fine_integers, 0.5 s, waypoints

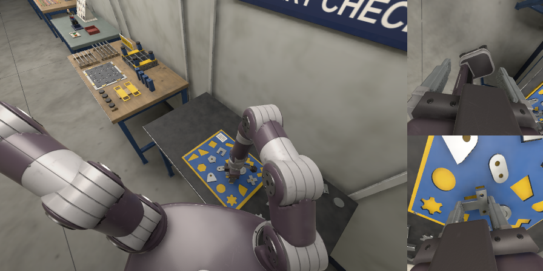R 374 -92 57, 0 0 -100, 100 5 0, 50. L 168 462 195, 0 0 -100, 84 -54 0, 94. Base. Camera 15 12 878, 59 8 -80, 13 -99 0
37446,-9205,5690,21638,22720,-2,4959,16845,46152,19460,-27562,-15025,18,9400,0,0,0

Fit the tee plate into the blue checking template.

37458,-9817,3224,21638,22711,10,4021,16852,46111,19475,-27554,-15021,10,9400,4,-4,0
